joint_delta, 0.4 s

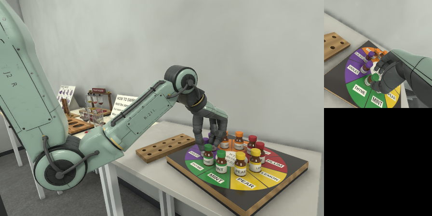R joints -8 5 119 8 -87 -11, 560 116 109, 0 0 -100, 93 37 0, 38, tips 20 26 149, 31 83 150, 9 83 150, -13 49 72. Torso joints 692. Base. Camera 307 -401 384, 19 95 -24, 97 -22 -8

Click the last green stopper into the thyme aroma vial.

R502546579502377517518t500492500i500510500m500510500r500499507
